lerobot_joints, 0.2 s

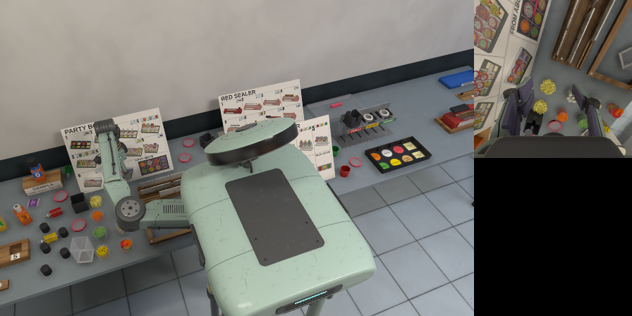R joints -86 99 78 87 -101 -102 66, 639 360 931, 1 -4 -100, -93 -36 0, 70. Torso joints 612. Base. Camera -506 277 2107, 65 -24 -72, -35 -94 0
{"j1.pos": -86.3, "j2.pos": 99.0, "j3.pos": 77.8, "j4.pos": 87.1, "j5.pos": -100.8, "j6.pos": -101.6, "j7.pos": 66.0, "grip.pos": 58, "t1.pos": 611.9, "forward.pos": 0.0, "left.pos": 0.0, "turn_left.pos": 0.0}

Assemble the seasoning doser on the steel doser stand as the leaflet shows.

{"j1.pos": -85.0, "j2.pos": 98.5, "j3.pos": 79.3, "j4.pos": 78.0, "j5.pos": -97.5, "j6.pos": -101.9, "j7.pos": 79.1, "grip.pos": 58, "t1.pos": 612.2, "forward.pos": 0.0, "left.pos": -0.2, "turn_left.pos": 0.0}
